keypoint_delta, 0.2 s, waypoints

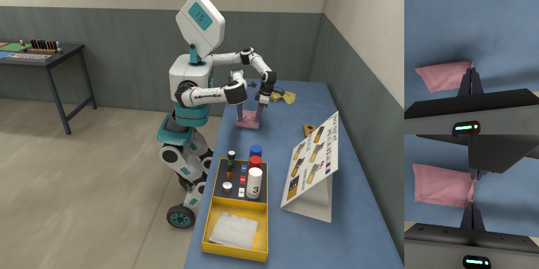R 207 813 1337, 13 99 -3, -18 -1 -98, 2. L 298 814 1321, -15 99 3, -18 0 -98, 4. Base. Camera 888, -1 57 82, 100 1 0

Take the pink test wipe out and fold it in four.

R503487522500501492501500501 L505487523497498489499500498
